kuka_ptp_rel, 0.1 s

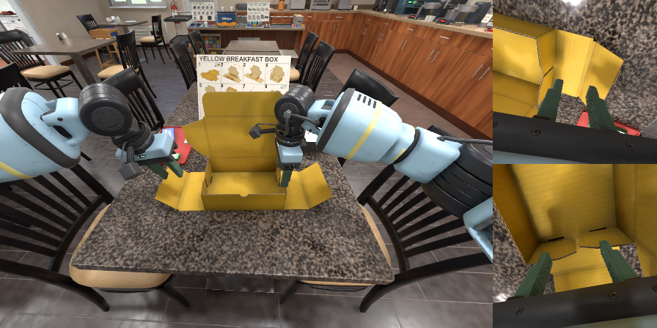R joints 116 22 -80 81 -98 97 -33, 581 -105 841, 0 -1 -100, 100 2 0, 68. L joints 120 49 -82 106 87 -81 57, 547 199 877, 18 -20 -96, 2 98 -20, 34. Torso joints 318. Base. Head 0 44. Camera 222 0 1223, 72 0 -69, 0 -100 0

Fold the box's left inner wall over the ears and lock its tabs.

R: PTP_REL {A1 0.08, A2 0.02, A3 0.03, A4 0.09, A5 0.03, A6 0.07, A7 0.07}
R: GRIP(67.8)
L: PTP_REL {A1 -0.65, A2 0.50, A3 0.09, A4 -5.56, A5 3.10, A6 -0.98, A7 -6.26}
